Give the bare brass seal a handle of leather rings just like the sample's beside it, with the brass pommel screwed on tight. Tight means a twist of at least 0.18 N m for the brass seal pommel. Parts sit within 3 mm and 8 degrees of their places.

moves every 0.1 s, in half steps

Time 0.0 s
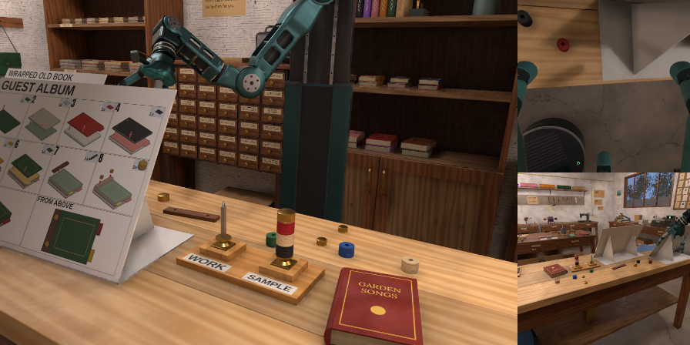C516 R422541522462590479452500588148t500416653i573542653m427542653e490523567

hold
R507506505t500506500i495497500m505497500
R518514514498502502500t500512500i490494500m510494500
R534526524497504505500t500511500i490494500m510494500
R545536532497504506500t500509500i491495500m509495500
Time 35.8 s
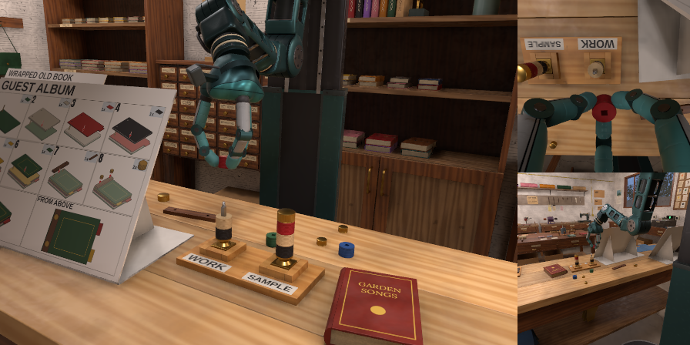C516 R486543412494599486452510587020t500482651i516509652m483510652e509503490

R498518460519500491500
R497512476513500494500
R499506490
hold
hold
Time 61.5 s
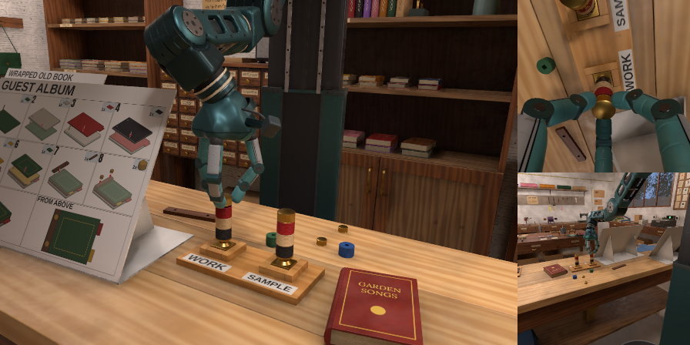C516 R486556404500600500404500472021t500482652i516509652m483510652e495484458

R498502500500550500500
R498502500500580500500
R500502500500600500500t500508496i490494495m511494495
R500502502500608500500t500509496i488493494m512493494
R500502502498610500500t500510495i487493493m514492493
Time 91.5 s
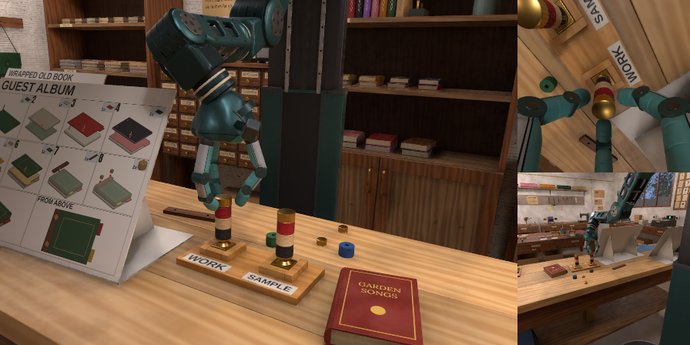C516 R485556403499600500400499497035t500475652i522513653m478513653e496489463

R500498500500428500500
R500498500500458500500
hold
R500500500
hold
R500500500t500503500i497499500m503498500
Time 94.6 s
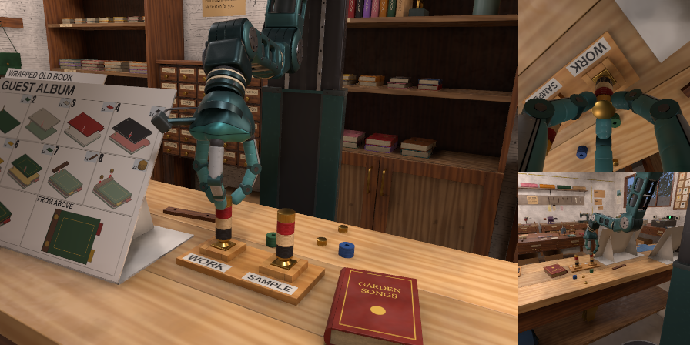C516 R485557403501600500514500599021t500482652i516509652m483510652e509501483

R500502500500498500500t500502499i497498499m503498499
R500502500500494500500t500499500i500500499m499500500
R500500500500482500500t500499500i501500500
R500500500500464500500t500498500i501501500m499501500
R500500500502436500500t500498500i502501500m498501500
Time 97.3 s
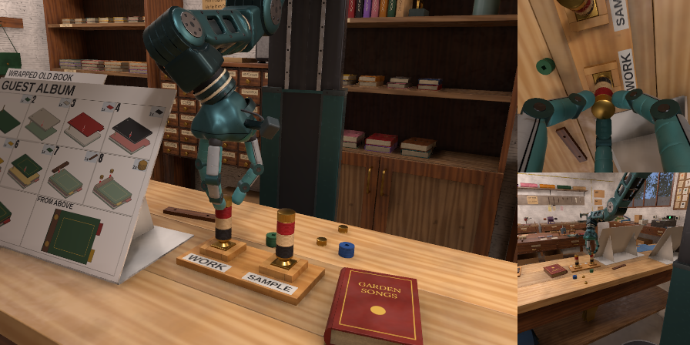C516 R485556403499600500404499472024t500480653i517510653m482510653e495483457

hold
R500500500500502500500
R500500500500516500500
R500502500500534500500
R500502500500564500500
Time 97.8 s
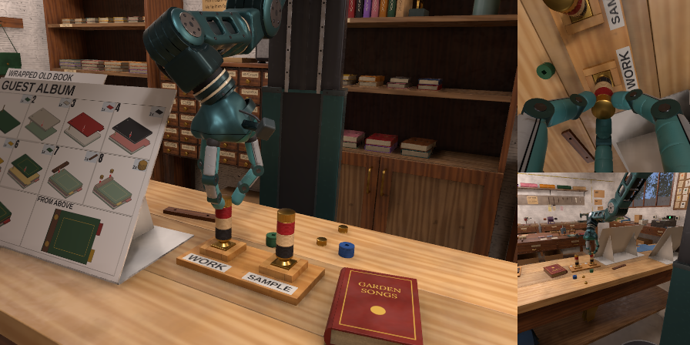C516 R485557404499600500402499480021t500481652i516509652m483510653e495485459

R498502500500592502500
R500502500498604502500t500510496i489494495m513492494
R500502500498608500500t500511495i488493494m515491493
R500502500498608500500t500512494i486492493m516490491
R500502500500606500500m516490491
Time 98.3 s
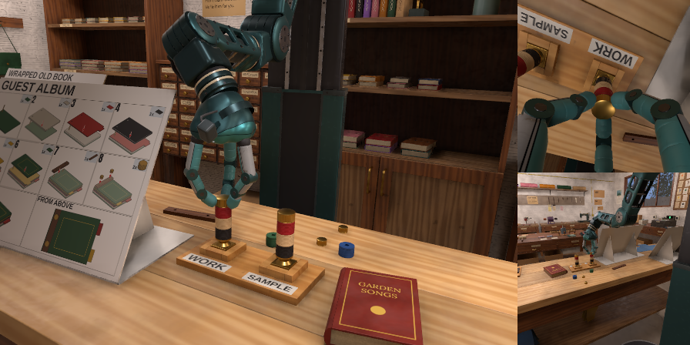C516 R485557404500600501429499570020t500482652i516509652m483510653e501496475

R500502500500606500500m516490491
R500502500498604502500
R502500500498592502500
R502500500498572502500
R502502498498542500500
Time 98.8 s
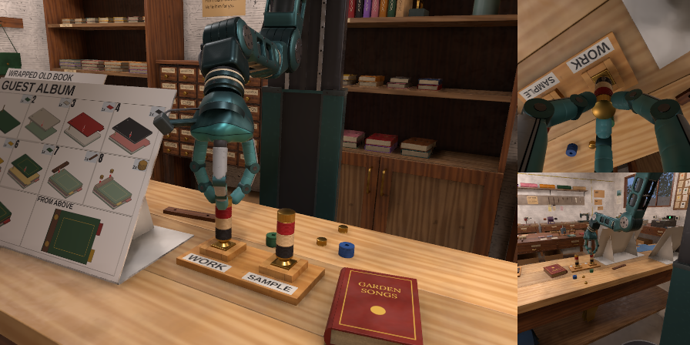C516 R485557404500600501508499600020t500482652i516509652m484509653e509501483

hold
R500500500
hold
Rt500509496i490494495m512492494
R500500500500498500500t500503499i496498498m504497498
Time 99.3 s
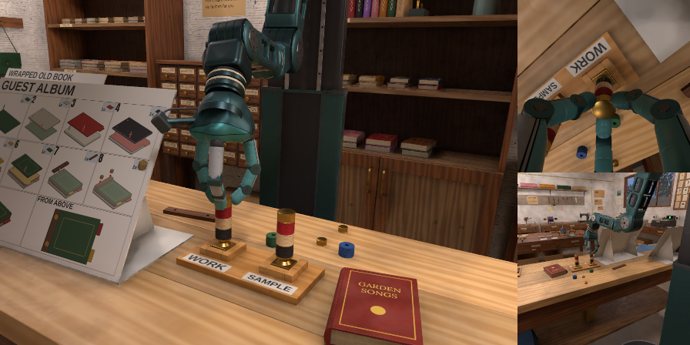C516 R485557404501600500514500599021t500482652i516509652m484509653e509501483

R500500500500494500500t500499500i501500500m499500500
R500500500500482500500t500499500m499501500
R500500500502464500500t500498500i501501500m499501500
R500500500502434500500t500498500i502501500m498501500
R500500500500410500500t500496500i504502500m497502500
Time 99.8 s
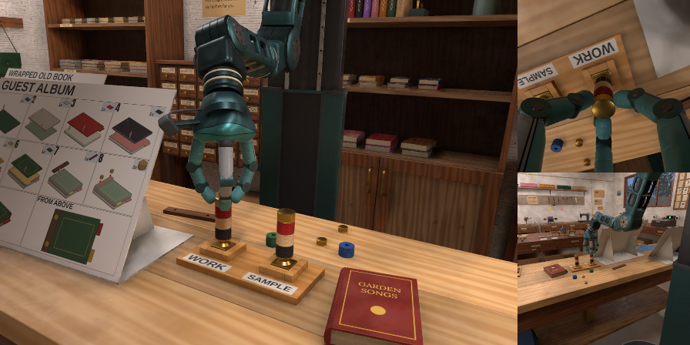C516 R485557404500600501485499599026t500479652i518510652m482511653e507500482

R500500498500398500500
R500500498500394498500m497502500
R498500498500394498500t500499500
R498500498500394498500t500499500
R500498500500394500500
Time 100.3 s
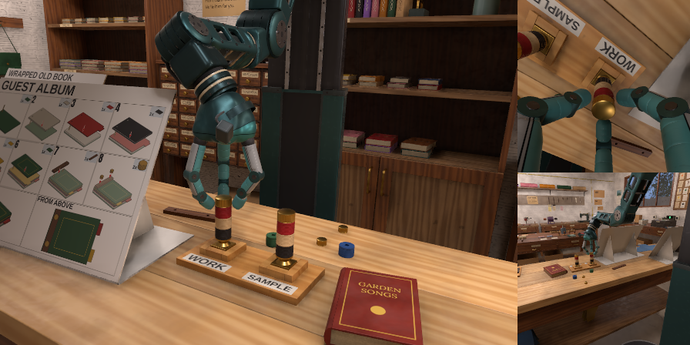C516 R485557404499600500406499534033t500475652i521512652m478513653e499493470

R500498500500398500500
R500498500502410500500
R500498500502428498500i501500500
R502500500502458498500
R500500500500486500500
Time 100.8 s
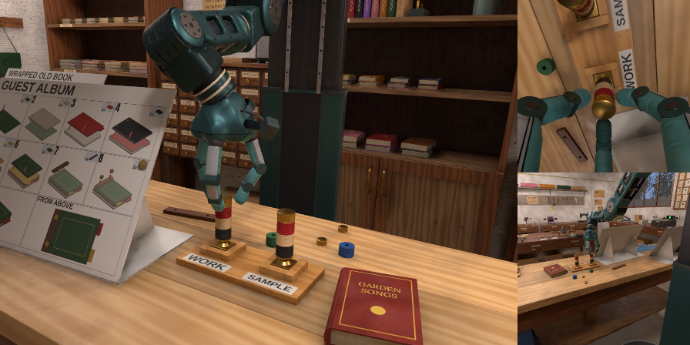C516 R485557404500600500404500471034t500475652i522513652m478513653e495483457

hold
hold
Rt500502500i498499500m503498500
R500500498t500505500i496498500m505497500
Rm505497500
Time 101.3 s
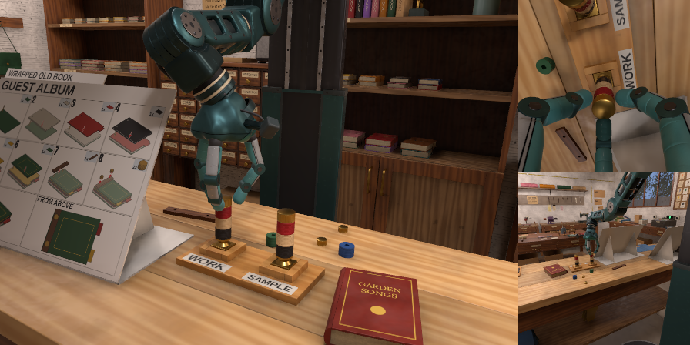C516 R485557404499600500404499471030t500477652i520512652m480512653e495483457

Rt500505500i496498500m505497499
Rt500505500i496498500m505497499
Rt500499500i496498500m501499499
Rt500501499i499499499m502499499
Rt500506497i494496496m508495496
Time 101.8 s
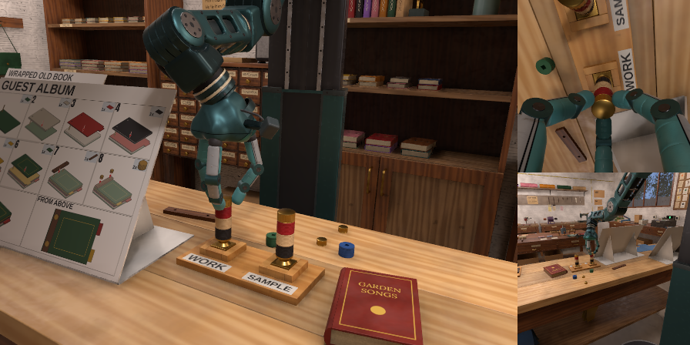C516 R485557404499600500404499471024t500480653i517510653m482510653e495483457

Rt500511496i489494494m513492494
Ri490494495m512493494
R500500500500502500500
R500500500500516500500
R500500500500534500500
R500502500500566500500
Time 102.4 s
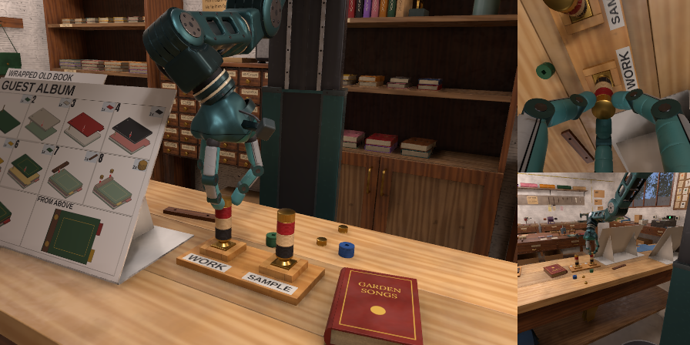C516 R485557403499600500401500484021t500482652i516509652m483510653e495485459

R500502500500592502500
R500502502500604502500i490494495m512492494
R500502502498608500500t500510495i488493494m514492493
R500502500498608500500t500511495i487492493m515491492
R500502500500606500500t500512495i486492493m516490492
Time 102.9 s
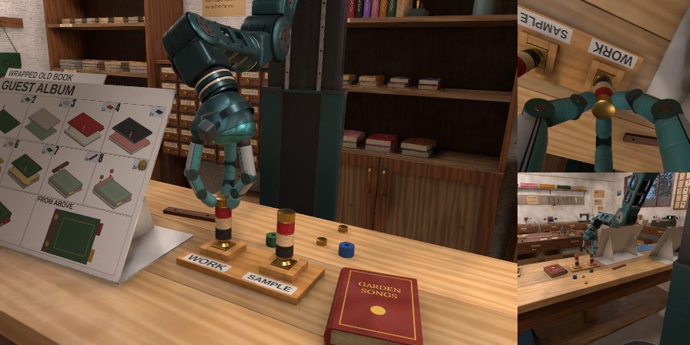C516 R485557404500600501422499563021t500482652i516509652m484510652e501496475

R500500500500606500500
R500500500498604502500
R500502500498592502500
R502500500498574500500
R502500500500542500500t500510496i489494495m513492493
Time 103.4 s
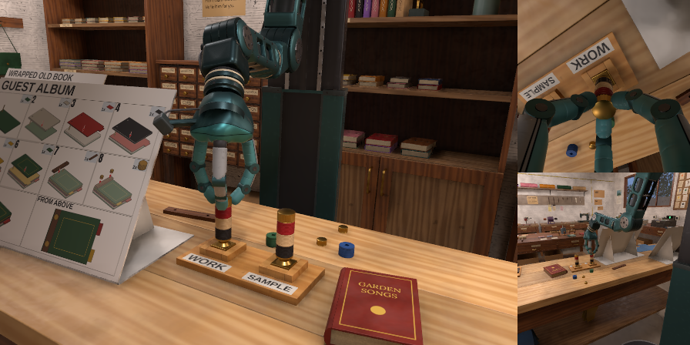C516 R485557404501600501509499600020t500482652i516509652m484509653e509501483

Rt500508496i491495495m511493494
Ri490494495m511493494
Rt500510496i488493494m513492493
Rt500508497i490494496m510493495
R500500500500498500500t500503499i497498499m504498499
R500500500500494500500t500499500i501500500m499500500
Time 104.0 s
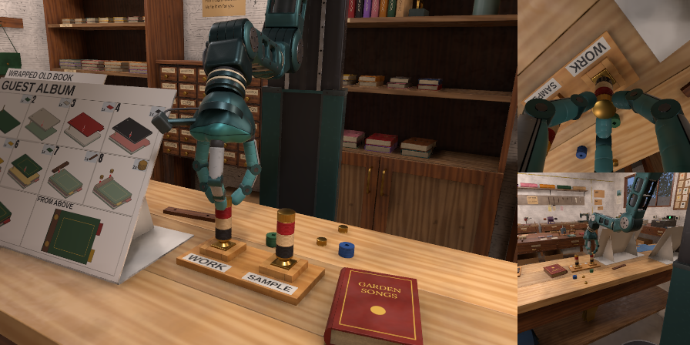C516 R485557404500600501514499599021t500482652i517510652m484509653e509501483

R500500500500482500500t500499500m499501500
R500500500500466500500t500498500i501501500m498501500
R500500500500436500500t500498500i502501500
R498500500500410500500t500495499i504502499m496503499
R498500498500398498500t500496500i504502500
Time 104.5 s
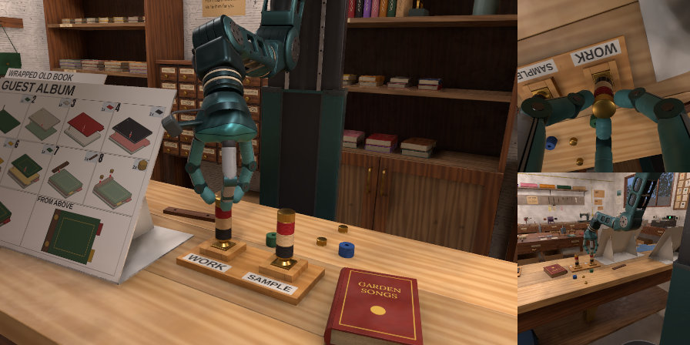C516 R485557404500600501468499595028t500478652i519511652m481511653e506500481

R498500498500394498500i502501500
R500500498500394500500
R500500498500394500500
R500498500500396498500
R500498500502398498500
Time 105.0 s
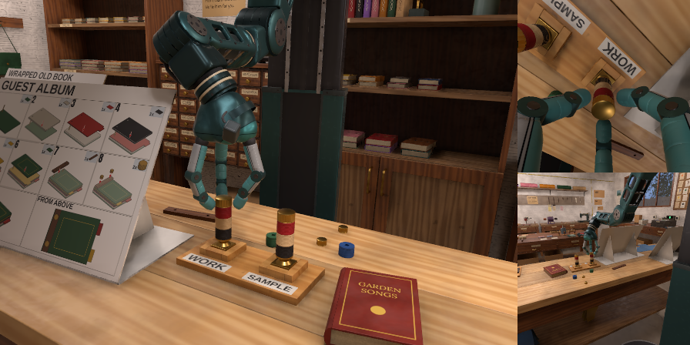C516 R485557404499600500403499525034t500475653i522512652m478513652e497491467

R500498500502412500500
R500498498500430500500
R500500500500458500500
hold
hold
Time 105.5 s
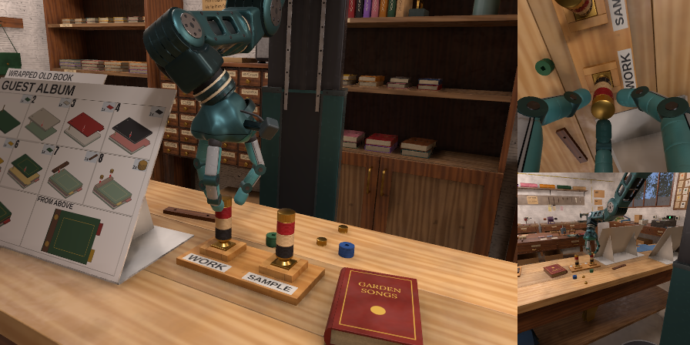C516 R485557403499600500404499473034t500475653i522512652m478513652e495484458

hold
Rt500505500i496498500m504498500
hold
Rt500506500i496498500
Rt500506500i496498500m504498500
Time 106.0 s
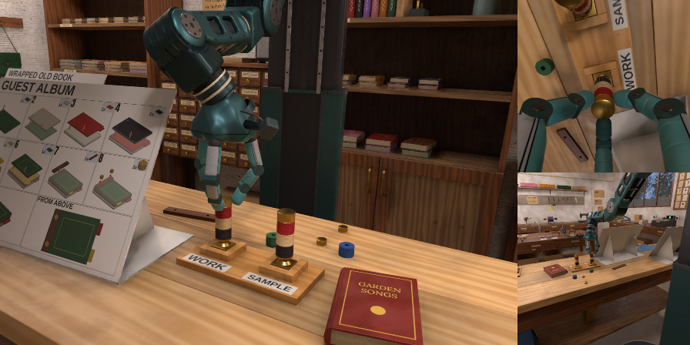C516 R485557404499600500404499473027t500479653i519511652m481511652e495484458

Rt500500499i496498500m504498500
R500500500t500499499i496498500m504498500
Rt500507497i494497497m505497497
Rt500517493i484491491m516491491
Rt500524488i475485482m525485483
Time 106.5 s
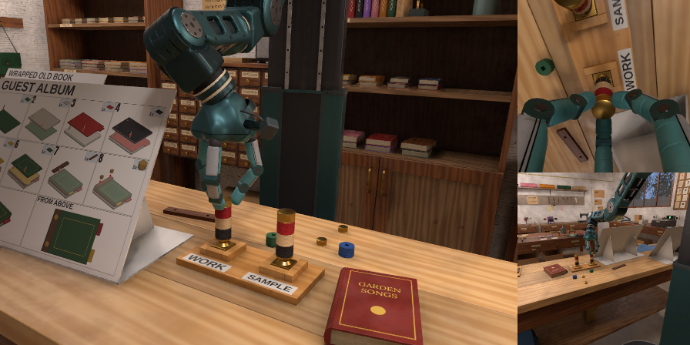C516 R485557404499600500404499473021t500481652i516509653m483510652e495484458

Rt500524487i473484480m527484481
R500500500500508500500
R498500500500524498500
R498502500500542498500
R498502500500558500500i474484481
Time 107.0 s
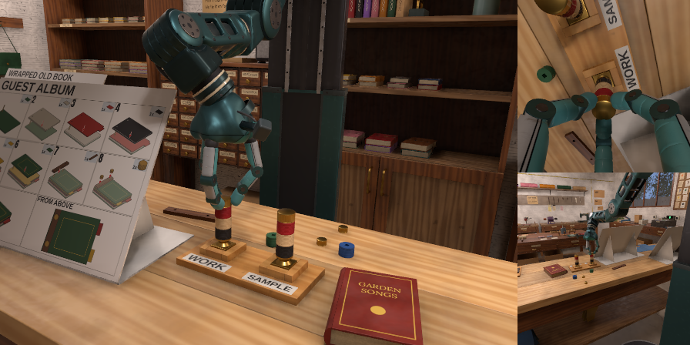C516 R485557403500600500401500490019t500483652i515509651m484509651e495486460

R500502500500568500500
R500502500500570500500
R500502500500562500500
R500500500500548500500
R500500500498540500500
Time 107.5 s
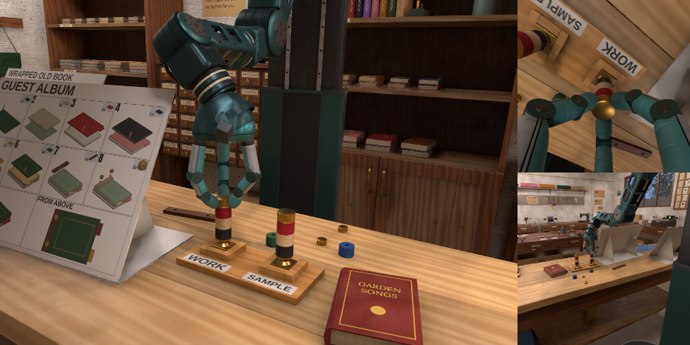C516 R485557404501600501411500545019t500483652i515509651m484509651e498493470

R500502500498536500500
R500502500500536500500
R500500500500536500500
R500502500500536502500
R500502500500536502500
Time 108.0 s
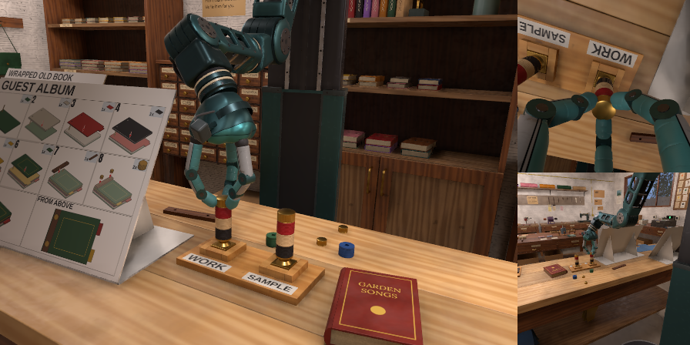C516 R485557403501600500430500572019t500483652i515509651m484509651e501497475

R500500500500536500500
R500500500500536500500
R500502500500536500500
R500502500500536500500
R500500500500536502500
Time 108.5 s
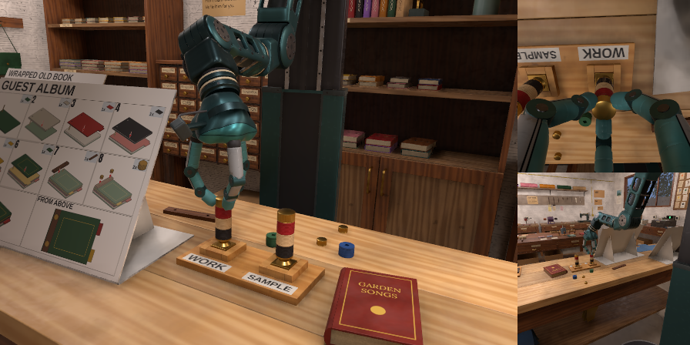C516 R485557403501600500457500590019t500483652i515509651m484509651e504499479

R500500500500536502500
R500502500500536500500
R500502500500538500500i474484481m526483481
R500500500500538500500i474484481m526483481
R500502500500538500500i474484481m527483481
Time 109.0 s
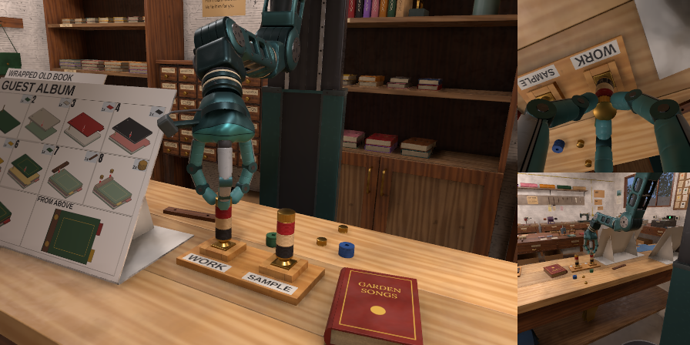C516 R485557403501600500489500599019t500485651i515509651m482510652e507500482

R502502502500536502500t500520489m528482481
R503500504500536502500i474484482m529482481
R503500504500528500500t500518490m529482480
R503502504500514500500
hold
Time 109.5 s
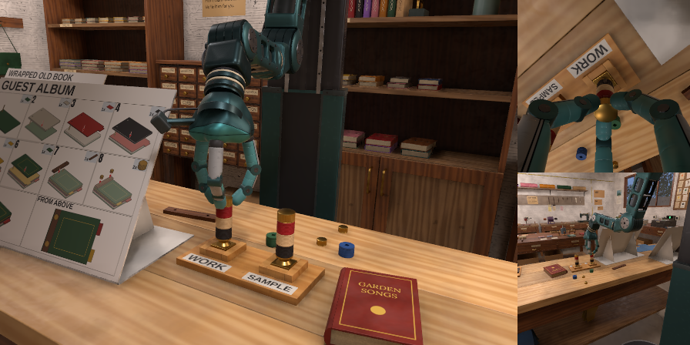C516 R485557403500600499513501599018t500486651i515509651m481511652e509501484

hold
R502502502t500514493i479489487m524486486
Rt500505498i492496497m509495497
Rt500499500i501500500m499500500
Rt500499500
Rt500499499i501500499m498501499
